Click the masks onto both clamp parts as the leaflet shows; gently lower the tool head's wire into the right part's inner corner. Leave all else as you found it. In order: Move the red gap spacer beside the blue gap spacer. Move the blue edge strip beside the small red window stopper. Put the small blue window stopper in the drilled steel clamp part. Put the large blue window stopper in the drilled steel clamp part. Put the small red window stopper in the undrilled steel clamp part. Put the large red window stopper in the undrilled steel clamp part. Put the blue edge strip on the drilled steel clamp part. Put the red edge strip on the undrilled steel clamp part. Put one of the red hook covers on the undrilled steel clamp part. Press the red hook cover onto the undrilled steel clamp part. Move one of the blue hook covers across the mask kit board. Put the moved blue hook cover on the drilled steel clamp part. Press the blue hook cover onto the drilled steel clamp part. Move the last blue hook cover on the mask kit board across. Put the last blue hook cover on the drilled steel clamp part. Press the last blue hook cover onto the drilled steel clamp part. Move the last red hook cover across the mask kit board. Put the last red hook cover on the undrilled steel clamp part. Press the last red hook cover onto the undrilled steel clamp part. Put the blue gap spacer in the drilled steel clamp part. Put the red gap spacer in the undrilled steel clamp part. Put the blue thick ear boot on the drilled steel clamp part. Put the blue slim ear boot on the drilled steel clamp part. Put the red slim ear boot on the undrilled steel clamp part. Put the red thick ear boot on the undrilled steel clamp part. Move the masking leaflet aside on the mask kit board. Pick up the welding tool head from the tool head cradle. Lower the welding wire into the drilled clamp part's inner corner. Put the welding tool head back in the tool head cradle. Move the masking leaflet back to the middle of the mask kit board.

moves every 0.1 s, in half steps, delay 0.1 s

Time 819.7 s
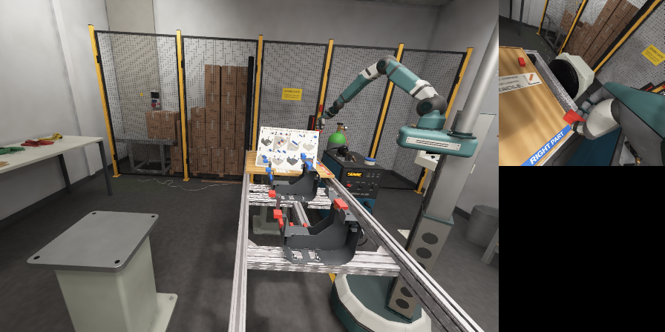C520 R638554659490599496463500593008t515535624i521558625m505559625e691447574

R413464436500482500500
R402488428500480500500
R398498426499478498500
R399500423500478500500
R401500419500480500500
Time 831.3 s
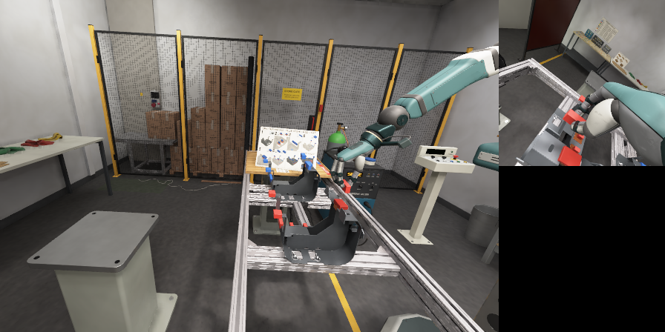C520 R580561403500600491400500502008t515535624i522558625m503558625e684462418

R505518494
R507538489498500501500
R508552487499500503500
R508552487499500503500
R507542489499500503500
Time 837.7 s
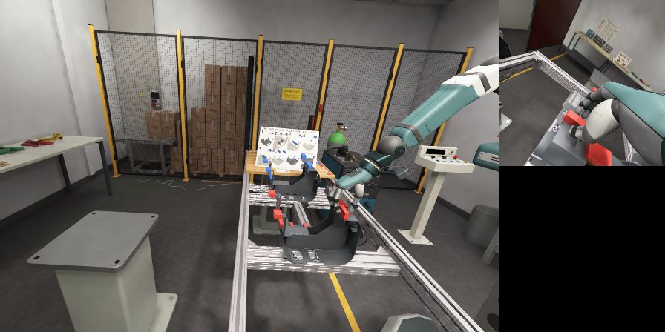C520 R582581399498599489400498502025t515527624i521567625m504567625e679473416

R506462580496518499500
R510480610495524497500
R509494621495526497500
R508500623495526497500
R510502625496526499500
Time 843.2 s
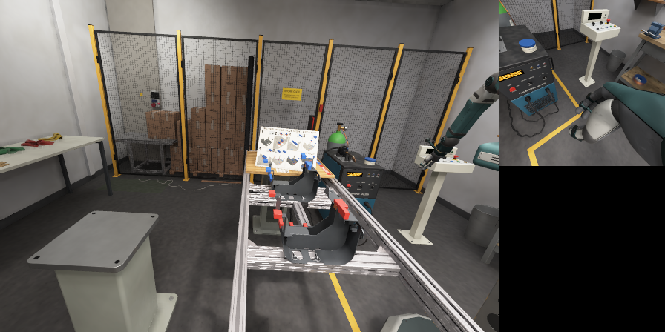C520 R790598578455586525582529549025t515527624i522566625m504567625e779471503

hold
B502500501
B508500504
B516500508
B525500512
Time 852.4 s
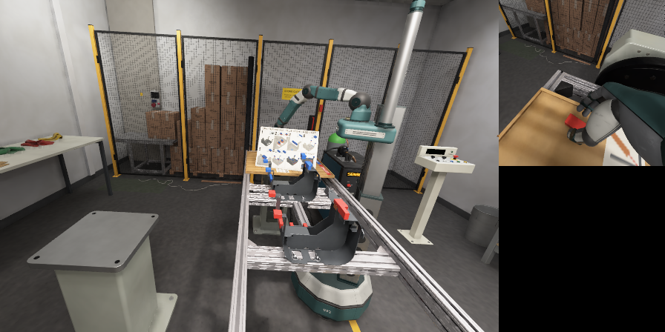C520 R535610684455586475502529596037t515521624i522573625m504573625e601491626

R501530499
R500522500
R501514501
R501506501
hold
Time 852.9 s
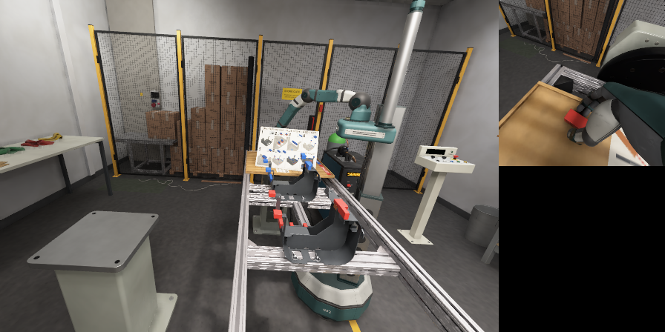C520 R535616684455586474502530595037t515521624i522573625m504573625e600497627

hold
Rt500505500i500495500m500495500
hold
Rt500501500i500498500m500499500
Rt501505499i499497499m500499499
R500500500501498501500t500499500i499500500m500501500
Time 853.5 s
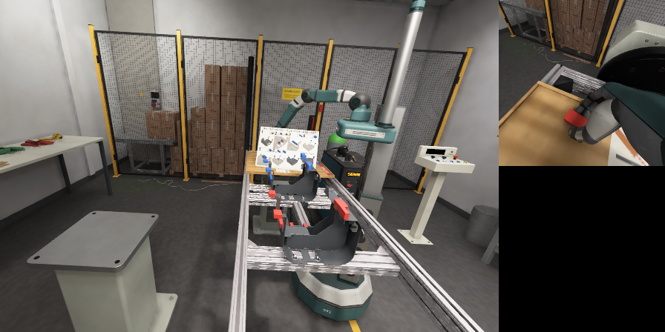C520 R535616684455586474502530595030t515525624i521569625m504570625e600497627

R500502500506494500500t501507499i500495499m500497500
R499502499510488498500t501512497i500492498m500495499
R500502497517482500500t502518495i500488497m500493498
R500500497521478501500t500496501i500502501m500501501
R500500497524478501500t500494502i500503501
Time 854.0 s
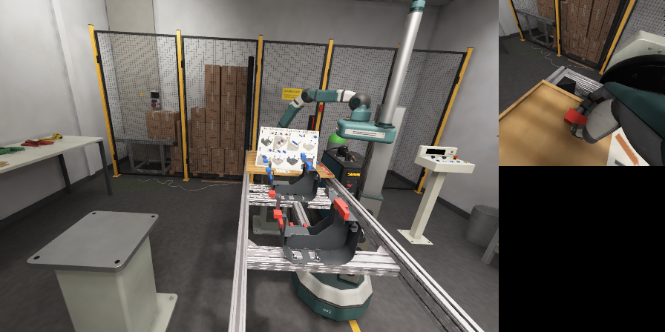C520 R535617684458588479490518598021t516531623i521566625m504567625e600497627

R498498496524478501500t499493502i500503501
R498500496523480499500
R497500497521480498500t500499500i499500500
R497500497517478491500t500501500i500499500
R496500499511478483500
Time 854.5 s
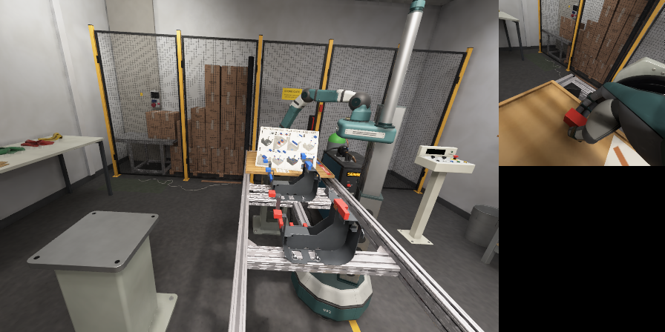C520 R535617683463592489473500596029t515524625i521569626m504568626e600497626

R496500499508476480500
R496500499508476480500
R496498499508476480500
R496498499508476480500
R496500499509474481500
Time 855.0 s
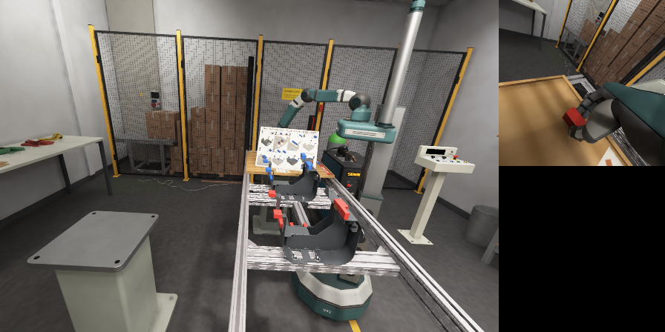C520 R535617683484598491450500586028t515525625i521568626m504568626e599497626

R496500499509474481500
R496500499508474483500
R496498499508474483500
R499500499508474483500
R499500499508474483500
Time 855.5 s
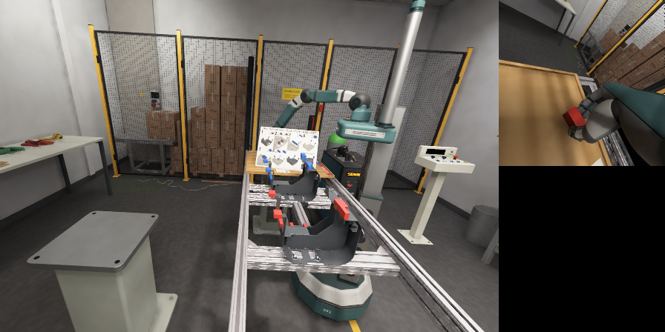C520 R534617683501600496432503573028t515525625i521568626m504568626e598498625

R497500497505476486500
R496500499504482490500
R500500500500498500500
R501500501496514510500
R503500503495522514500
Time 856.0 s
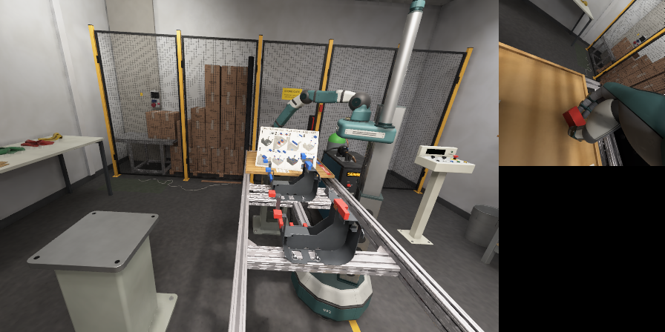C520 R534617683507600499425506566028t515525625i521568626m504568626e598499625

R504500501493522513500
R503500500493522513500
R501500501493522516500
R501500501493522516500
R503500500493522513500
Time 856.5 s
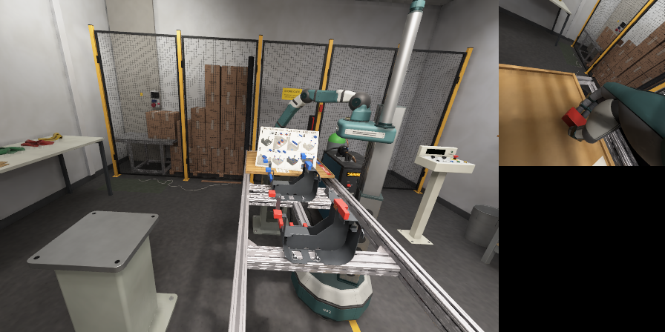C520 R534617683493600493440501580028t515525625i521568626m504568626e598498625

R503502500493520513500
R501500501495520514500
R503500500496512510500
hold
R501500501500500500500
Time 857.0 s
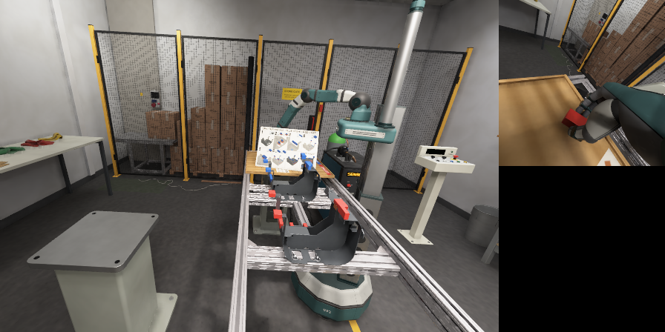C520 R535617683482598491451500587028t515525625i521568626m504568626e599497626

hold
Rt500507500i500494500m500494500
hold
Rt500507500i500494500m500494500
Rt500503499i500498499m500499499
Rt501510497i500494498m500497498
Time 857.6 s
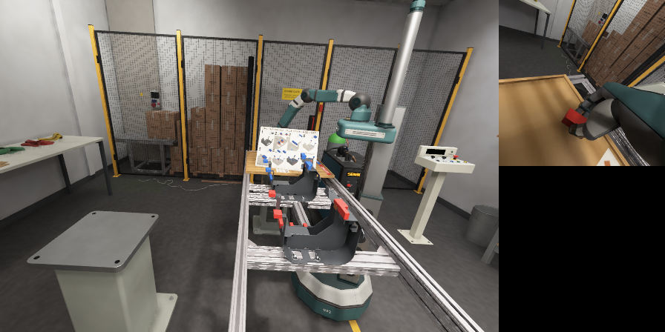C520 R535617683483598491451500587020t515529626i521564626m504564626e599497626

Rt501518494i499489496m500495497
R500496500t502522492i499486495m500493497
R500472500t502521493
R500442500m500492497
R500408500
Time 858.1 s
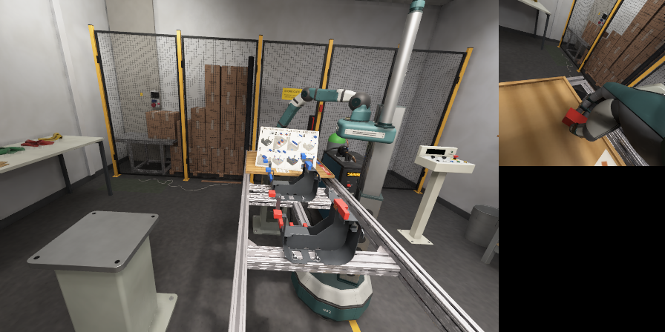C520 R535611683482598491451499587018t515531624i521563625m504564625e599492625

R500386500
R500378500
R499376499
R499374499
R498376496
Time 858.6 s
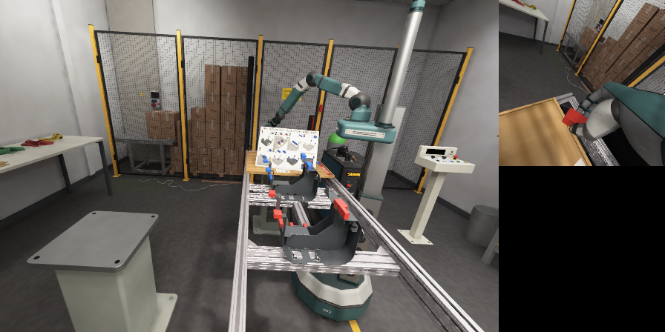C520 R535579683482598491451499587018t515531625i521563625m503564625e604466620

R490384482499496499500
R476398464499492499500
R456432436499488499500
R438468411500482500500
R429490397500480500500
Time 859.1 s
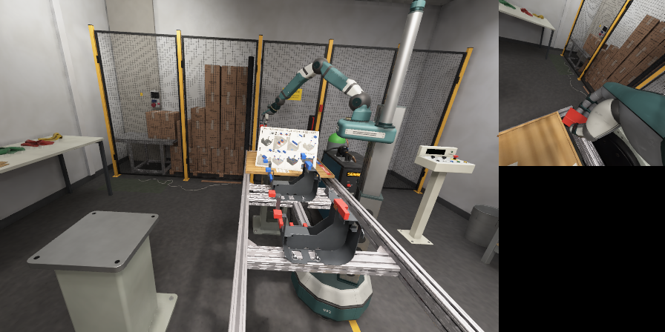C520 R526558671483598489443499582018t515531625i521563625m503564625e606452609

R431498396500480500500
R432498394499480499500
R432498394500480500500
R433500390499480501500
R438500388499480501500
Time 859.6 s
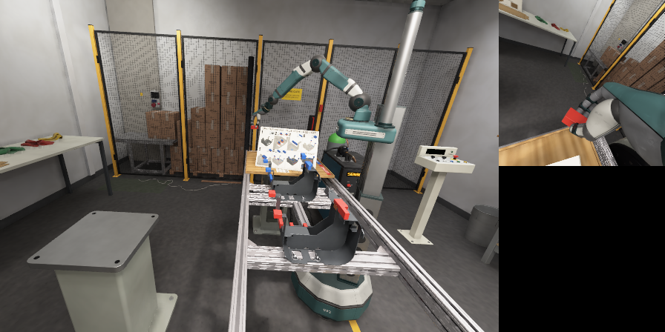C520 R508557643486598486429500570018t515531625i521563625m503564625e599451598

R446500385500480500500
R456500381500480500500
R464500378500480500500
R467498378500480500500
R468498376500480500500
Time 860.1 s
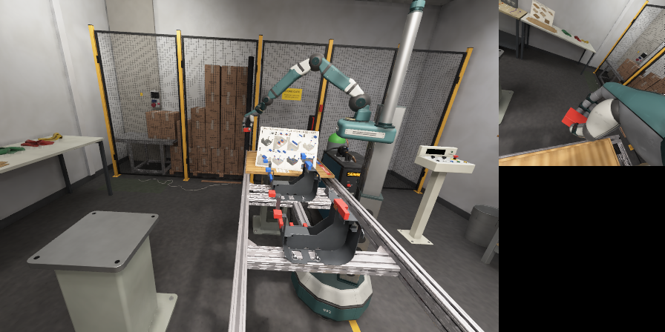C520 R497557612489598483417500555018t515531625i521563625m503564625e594451586

R470500375499480501500t501520493m501493498
R473500375499480501500
R476500375500480500500
R484498375500480500500
R492500374500480500500
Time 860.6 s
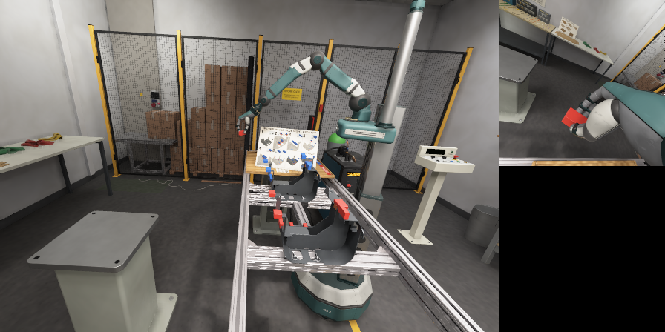C520 R490557583492598481408500540018t515531624i521563625m504564626e591451576

R501500374500480500500
R508498372500480500500
R511498372500480500500
R512500374500480500500
R514500372499480499500
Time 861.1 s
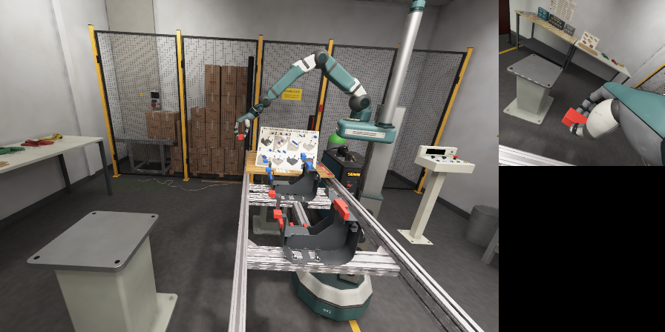C520 R492557546496598480402500519018t515531624i521563625m504564626e591450560

R516500372499480499500
R522500375499480501500
R529498376499480501500
R539498380500480500500
R546500381500478500500
